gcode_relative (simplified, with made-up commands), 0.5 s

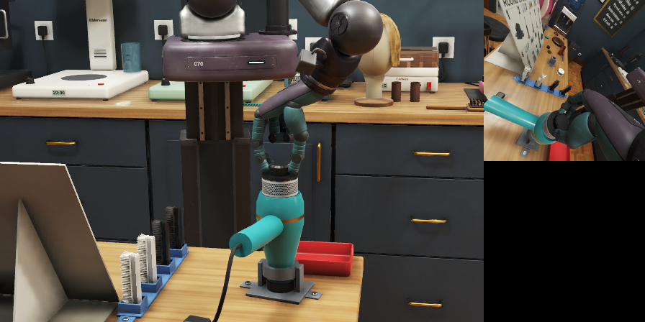R 581 93 212, 0 0 -100, -56 -83 0, 28, tips 15 25 125, 24 67 126, 6 68 126, -10 40 66, -22 39 59. Base. Camera 1663 -14 497, -97 4 -25, 5 100 -2

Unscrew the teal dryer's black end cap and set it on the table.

G91 G1 X-0.2 Y-0.3 Z-0.6 A-0.1 B0.2 C53.7 S11.2
M100 (thumb) 1.6 18.8 -4.4
M100 (index) -0.9 -9.7 -2.3
M100 (middle) 0.0 -9.8 -2.5
M100 (ring) 0.1 -0.3 -3.9
M100 (little) 0.9 0.3 -3.5
